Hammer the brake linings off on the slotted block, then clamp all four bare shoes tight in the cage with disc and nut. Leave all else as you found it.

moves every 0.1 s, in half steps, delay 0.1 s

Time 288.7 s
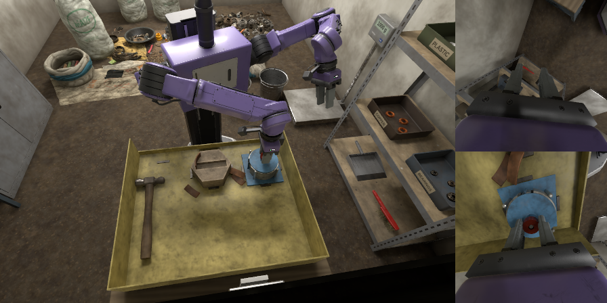C556 R535666358500600500519500598031e455595376 L593644402524591465464542584035e605614499

R500500500500634500500
R501500498500632500500
R501500498500632500500
R501500498499632502500e524476544
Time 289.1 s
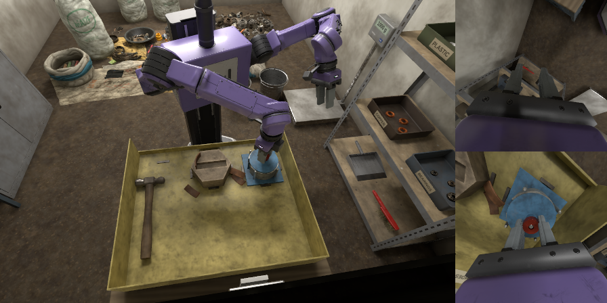C556 R535666358500600500578500563031e458589383 L593644402524591465464542584035e605614499

R501500498499632502500
R501500498499632502500
R499500497497632501500
R499500497497618501500
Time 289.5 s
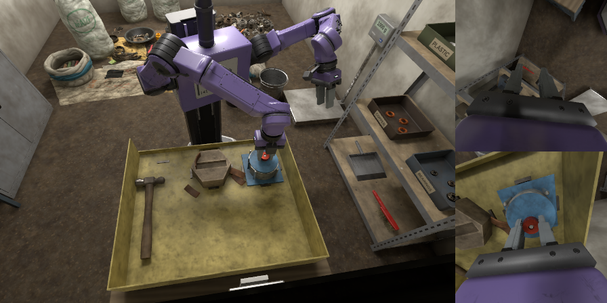C556 R536666358500600501599500487031e463585391 L593644402524591465464542584035e605614499

R499500497497544501500e507496516
R499500497499458502510
R499500497500394500500
R498500499500372500500
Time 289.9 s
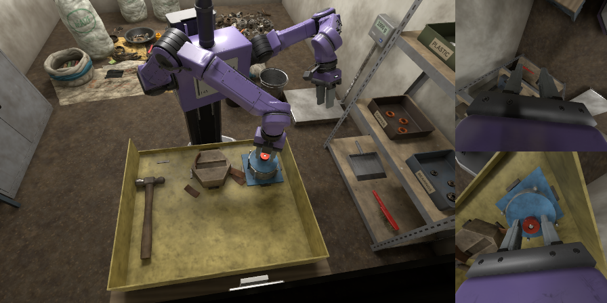C556 R535666358500600500599500489041e463585391 L593644402524591465464542584035e605614499

R500500500500368500500e473518453
R499500502500368500500
R500500500500368500500
R500500500500368500500e477530455
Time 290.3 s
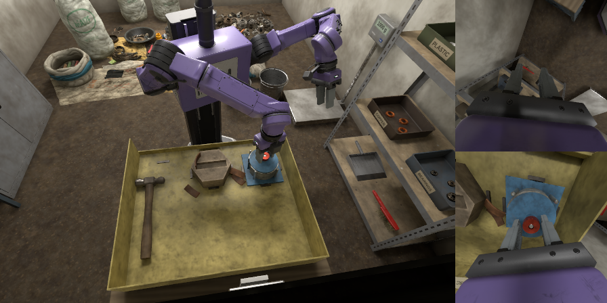C556 R535666358500600500577500564041e458589383 L593644402524591465464542584035e605614499

R500500500500368500500
R500500500500368500500
R500500500500368500500e481538460
R500500500500368500500
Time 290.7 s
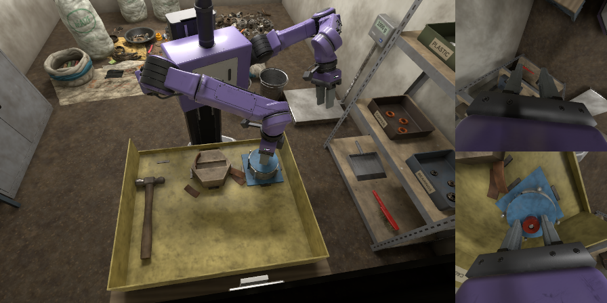C556 R535666358500600500507500600041e455595375 L593644402524591465464542584035e605614499

R500500500500368500500
R500500500500368500500e488544465
R500500500500368500500
R500500500500370500460
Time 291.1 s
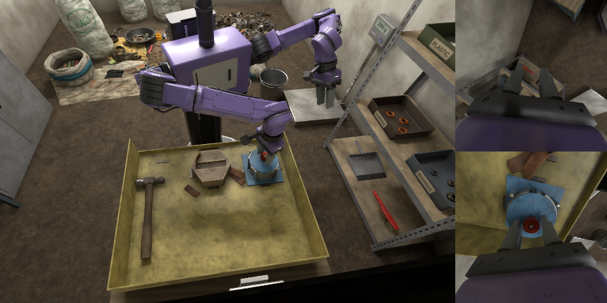C556 R536666358500600500433500575041e453602369 L593644402524591465464542584035e605614499

R498500499500370500500e493544474
R500500500500376500500
R500500500501412498500
R500500500501454498500
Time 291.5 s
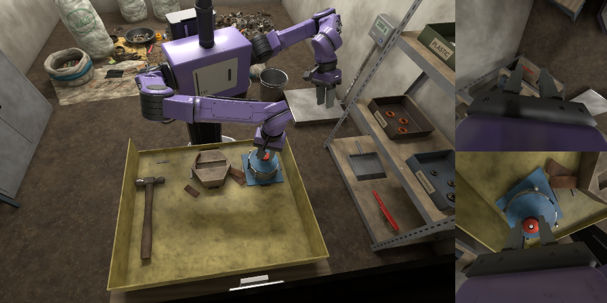C556 R536666358500600500401500512031e452609365 L593644402524591465464542584035e605614499

hold
hold
hold
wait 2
R500500500500544500500
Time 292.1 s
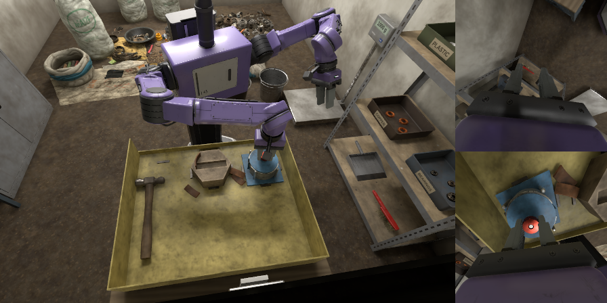C556 R536666358500600500400500505031e452609365 L593644402524591465464542584035e605614499

R500500500500586500500e499474513
R500500500500618500500
R500500500500626500500
R500500500500628500500e505460526
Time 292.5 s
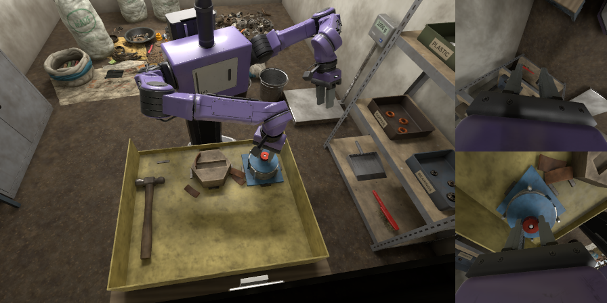C556 R536666358500600500420500560031e452604368 L593644402524591465464542584035e605614499

R500500500500628500500
R500500500500626500500
R500500500500626500500e512460535
R500500500499628502500
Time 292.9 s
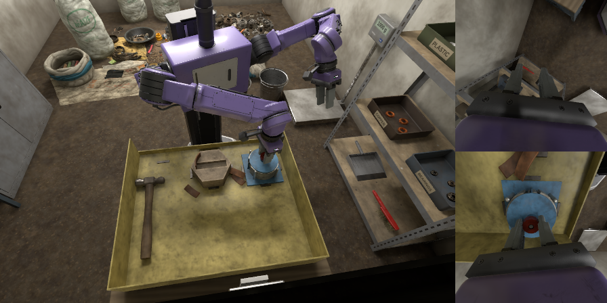C556 R536666358501600500484500599031e454597373 L593644402524591465464542584035e605614499

R500500500499628502500e516466536
R500500500499628502500
R498500499500626500500
R498500499500628500500
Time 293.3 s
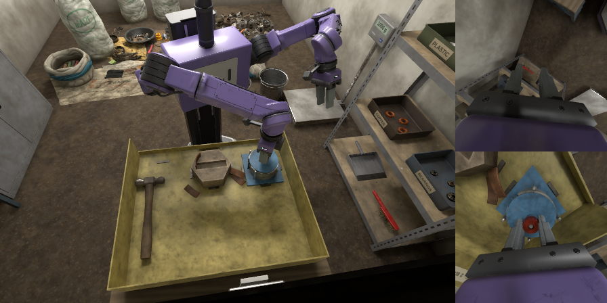C556 R535666358500600500558500581031e457591380 L593644402524591465464542584035e605614499

R498500499499612502500e518478537
R500500500499542502500
R500500500499458502510
R500500500500396500500
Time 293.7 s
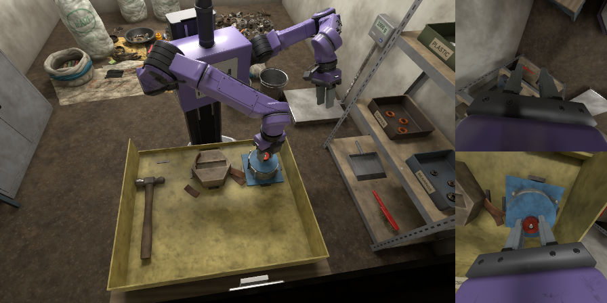C556 R536666358500600500582500557041e459589383 L593644402524591465464542584035e605614499

R498500499500374500500e480530458
R498500499500370500500
R498500499498370499500
R500500500498370499500e484538459
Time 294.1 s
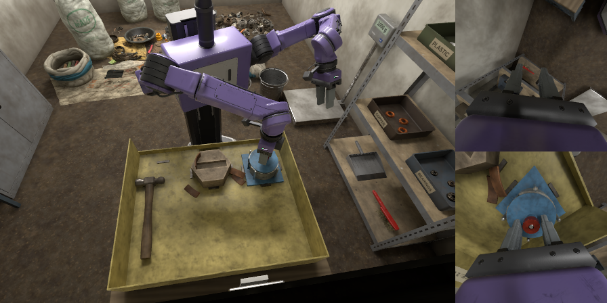C556 R535666358500600500519500598041e455594376 L593644402524591465464542584035e605614499

R500500500500370500500
R501500498500370500500
R501500498500370500500e491542469
R500500500500370500500
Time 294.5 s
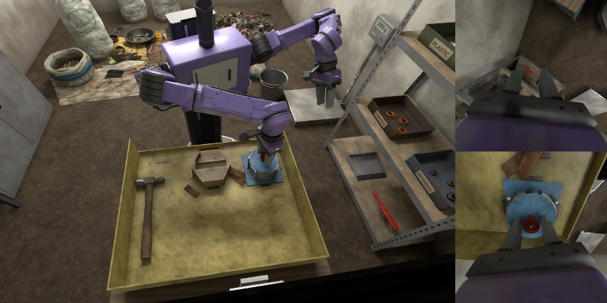C556 R535667358501600500444500583041e453601370 L593644402524591465464542584035e605614499

R500500500500370500500e492546471
R500500500500370500500
R500500500500370500460
R500500500498372499500e497544480
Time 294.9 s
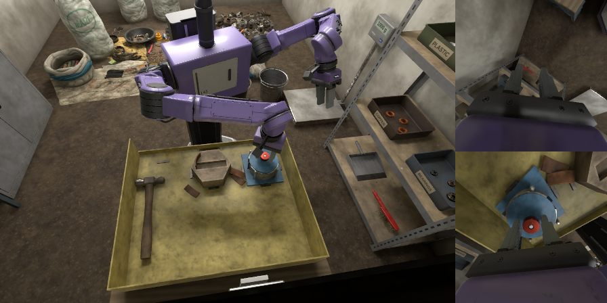C556 R536666358500600501402500518039e452608366 L593644402524591465464542584035e605614499

R499500502500378500500
R499500502500414500500
hold
hold
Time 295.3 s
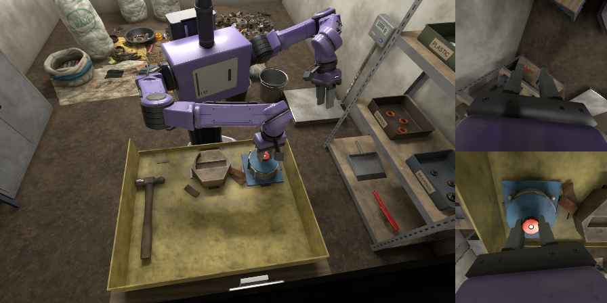C556 R536666358500600500407500463031e452614363 L593644402524591465464542584035e605614499

R499500502500498500500
hold
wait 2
R499500502500542500500
R499500502500584500500e499478508
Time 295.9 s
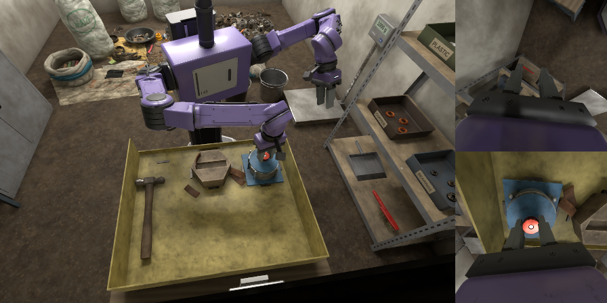C556 R536666358500600500407500462031e452613364 L593644402524591465464542584035e605614499

R499500502500616500500
R499500502500624500500
R499500502500626500500e501458520
R500500500500622500500
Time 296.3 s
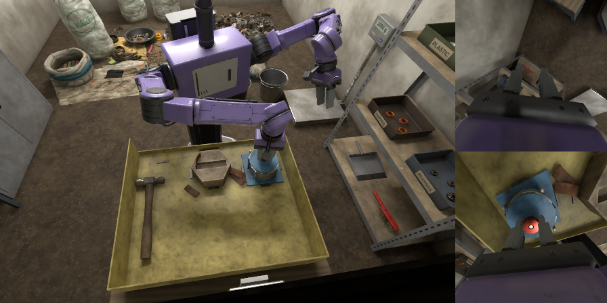C556 R535666358500600500404500527031e452607367 L593644402524591465464542584035e605614499

R500500500500598500500
R500500500500570500500
R500500500500550500500
R500500500500542500500
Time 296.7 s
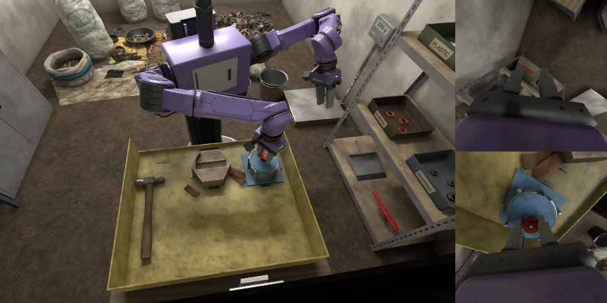C556 R535666358500600500433500575031e453602369 L593644402524591465464542584035e605614499

R500500500500540500500
R500500500500540500500e502492507
R500500500500542500500
R500500500500488500500
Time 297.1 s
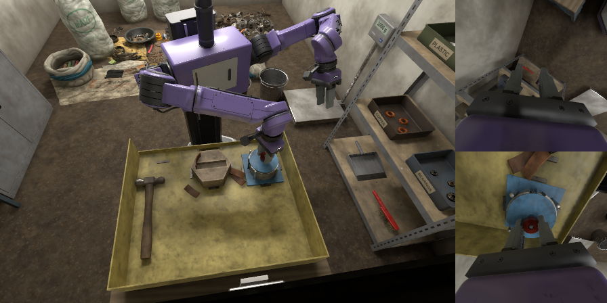C556 R535666358500600500453500588031e453600371 L593644402524591465464542584035e605614499

hold
hold
hold
hold
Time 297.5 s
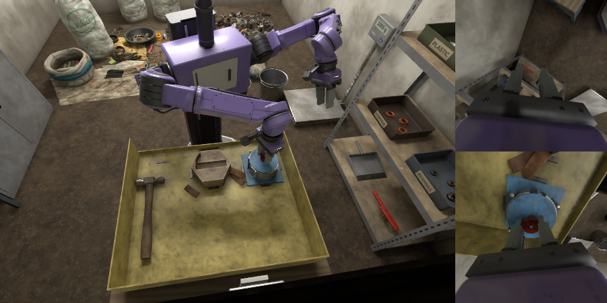C556 R535666358500600500447500585031e453600370 L593644402524591465464542584035e605614499

R500500500500512500500
R500500500500526500500
R500500500500534500500
R500500500500536500500
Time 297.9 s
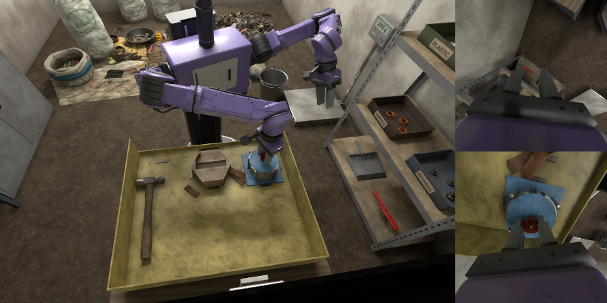C556 R535666358500600500454500589031e453599371 L593644402524591465464542584035e605614499

R500500500500532500500
R500500500500528500500
R500500500500520500500
hold
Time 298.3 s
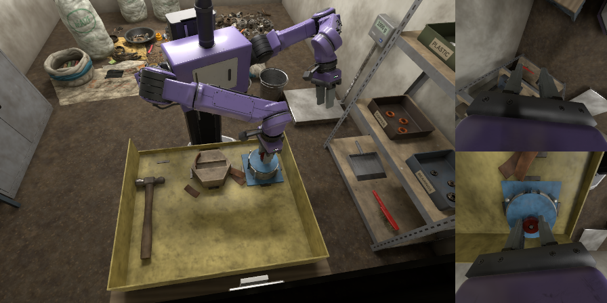C556 R535666358500600500470500596031e454598373 L593644402524591465464542584035e605614499

hold
hold
R500500500500502500514
hold
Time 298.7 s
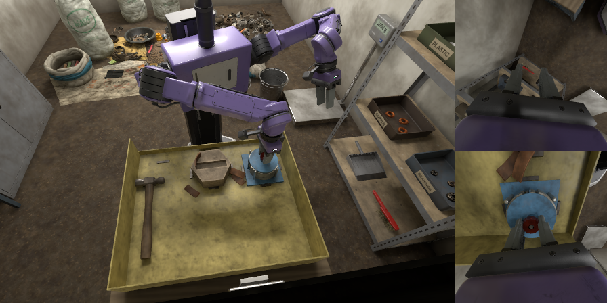C556 R535666358501600500473500596039e454597373 L593644402524591465464542584035e605614499

hold
hold
R500496500
R500478500
R500454500
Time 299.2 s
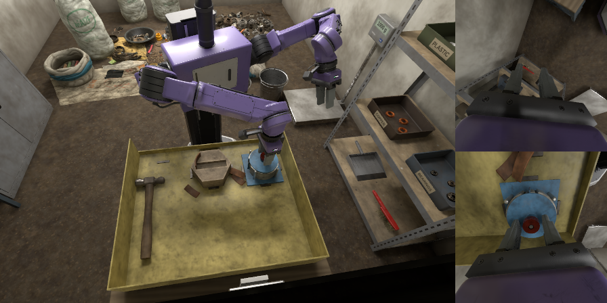C556 R535666358500600500473500596045e454597373 L593644402524591465464542584035e605614499

R496426500
R486406499498500499500e482468514
R462402494493500495500e453460512
R435406490490500494500e421454510
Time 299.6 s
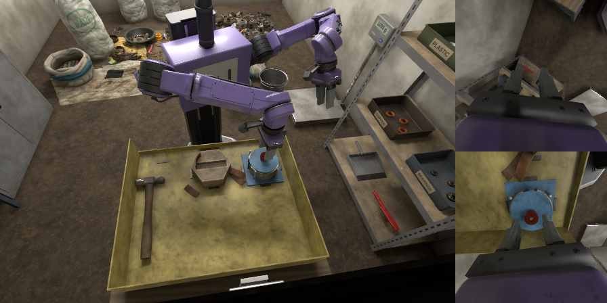C556 R534653358501600500473501596045e450592376 L593644402524591465464542584035e605614499

R407422485484500492500e391454509
R391434483482500491500e374462509
R382448482480500490500e361474510
R378462483478500489500e356488512
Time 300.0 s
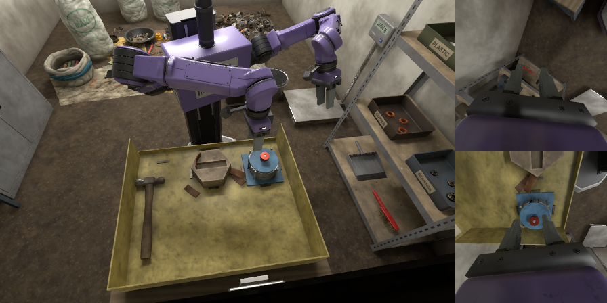C556 R519640355506599490474511596045e430585377 L593644402524591465464542584035e605614499

R374478481478500489500e352506515
R371494480478500489500e350524515
R371512480478500489500e352544515
R374526481480500490500e356566512
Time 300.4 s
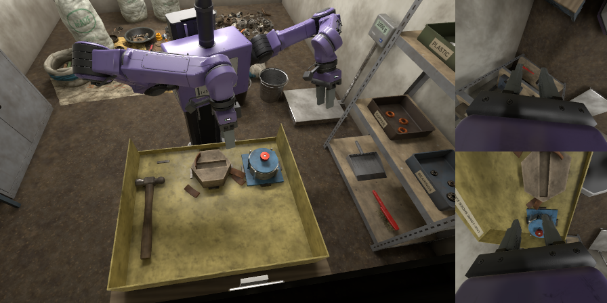C556 R497636352514596477475526593045e403588380 L593644402524591465464542584035e605614499

R384536485480500490500e367592506
R396540485482500491500e384604506
R423534489488500493500e416590506
R448524490493500497500e448564506
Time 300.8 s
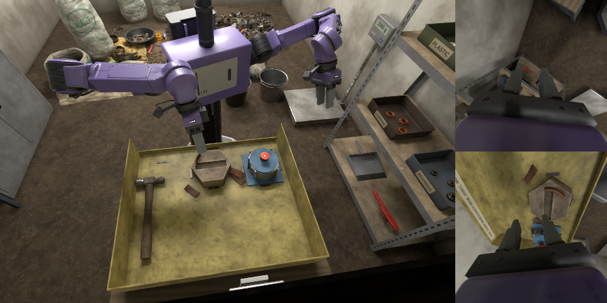C556 R477641350520592466477539589045e382604382 L593644402524591465464542584035e605614499

R474512494e476534501
R490506498
hold
hold
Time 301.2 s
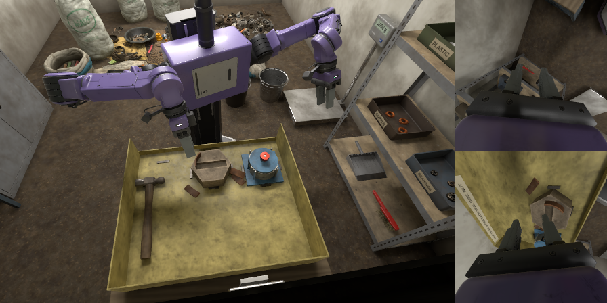C556 R472644349521591464478541589045e379608382 L593644402524591465464542584035e605614499

hold
hold
hold
hold
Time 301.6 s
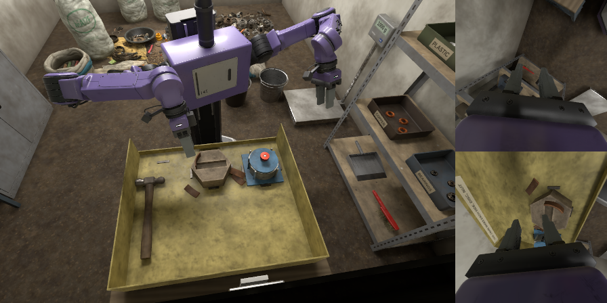C556 R472644349521591464478541589045e379608382 L593644402524591465464542584035e605614499

hold
hold
hold
hold
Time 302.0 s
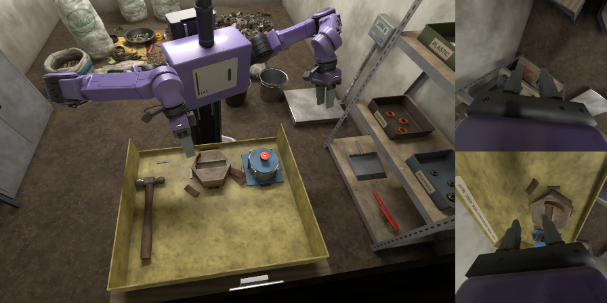C556 R472644349521591464478541589045e379608382 L593644402524591465464542584035e605614499

done
